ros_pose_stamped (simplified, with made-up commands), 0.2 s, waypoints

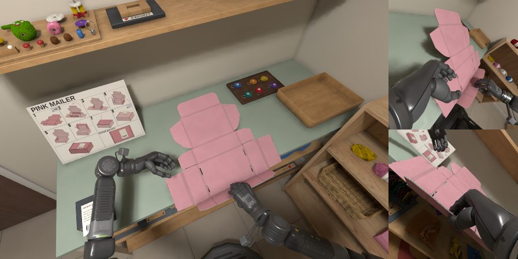R 381 -58 843, 52 9 -85, 81 28 52, 0, tips 16 34 123, 21 48 125, 4 46 123, -12 47 122, -27 49 109. L 494 163 976, -55 -72 -43, -84 48 27, 36, tips 15 -21 125, 21 -72 125, 4 -73 125, -12 -73 122, -27 -75 109. Base. Camera 169 130 1640, 58 -13 -80, -28 -96 -4
right_pose: {position: {x: 0.3814, y: -0.0585, z: 0.8432}, orientation: {x: 0.566, y: 0.778, z: 0.196, w: 0.190}}
right_gripper: {position: 0.0000}
right_thumb: {thumb_x: 0.0158, thumb_y: 0.0343, thumb_z: 0.1227}
right_index: {index_x: 0.0213, index_y: 0.0477, index_z: 0.1248}
right_middle: {middle_x: 0.0042, middle_y: 0.0455, middle_z: 0.1230}
right_ring: {ring_x: -0.0122, ring_y: 0.0472, ring_z: 0.1219}
right_little: {little_x: -0.0273, little_y: 0.0490, little_z: 0.1094}
left_pose: {position: {x: 0.4943, y: 0.1627, z: 0.9756}, orientation: {x: 0.485, y: -0.693, z: 0.162, w: 0.509}}
left_gripper: {position: 0.0362}
left_thumb: {thumb_x: 0.0148, thumb_y: -0.0213, thumb_z: 0.1248}
left_index: {index_x: 0.0211, index_y: -0.0721, index_z: 0.1253}
left_middle: {middle_x: 0.0041, middle_y: -0.0728, middle_z: 0.1255}
left_ring: {ring_x: -0.0124, ring_y: -0.0727, ring_z: 0.1217}
left_little: {little_x: -0.0274, little_y: -0.0752, little_z: 0.1092}
base: {forward: 0.0000, left: 0.0000, turn_left: 0.000}

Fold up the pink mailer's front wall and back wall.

right_pose: {position: {x: 0.3803, y: -0.0600, z: 0.8325}, orientation: {x: 0.557, y: 0.767, z: 0.226, w: 0.224}}
right_thumb: {thumb_x: 0.0178, thumb_y: 0.0644, thumb_z: 0.1087}
right_index: {index_x: 0.0175, index_y: 0.0242, index_z: 0.1116}
right_middle: {middle_x: 0.0049, middle_y: 0.0345, middle_z: 0.1150}
right_little: {little_x: -0.0272, little_y: 0.0490, little_z: 0.1094}
left_pose: {position: {x: 0.4956, y: 0.1648, z: 0.9787}, orientation: {x: 0.513, y: -0.630, z: 0.181, w: 0.554}}
left_gripper: {position: 0.0359}
left_thumb: {thumb_x: 0.0149, thumb_y: -0.0213, thumb_z: 0.1249}
left_index: {index_x: 0.0210, index_y: -0.0719, index_z: 0.1254}
left_middle: {middle_x: 0.0038, middle_y: -0.0722, middle_z: 0.1248}
left_ring: {ring_x: -0.0124, ring_y: -0.0726, ring_z: 0.1217}
left_little: {little_x: -0.0273, little_y: -0.0750, little_z: 0.1092}
base: {forward: 0.0000, left: -0.0001, turn_left: 0.000}
